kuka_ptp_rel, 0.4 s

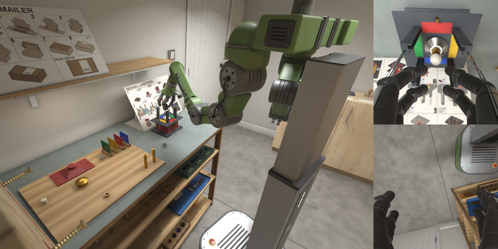R joints 73 -55 86 81 120 147 -42, 164 -463 89, 0 0 -100, 0 100 0, 126, tips 18 -74 147, 18 74 147, -18 74 147, -18 -74 147. L joints -12 20 34 72 120 134 62, 645 123 170, 36 9 -93, -25 97 0, 27, tips 18 22 147, 18 -21 146, -18 -20 147, -18 20 146. Torso joints 754. Base. Camera -272 745 635, 66 -58 -48, -65 -76 3

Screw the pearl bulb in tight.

R: PTP_REL {A1 0.08, A2 -0.08, A3 0.03, A4 0.07, A5 0.02, A6 0.00, A7 -0.07}
L: PTP_REL {A1 -3.39, A2 7.65, A3 -5.11, A4 -8.15, A5 -16.34, A6 8.44, A7 28.08}
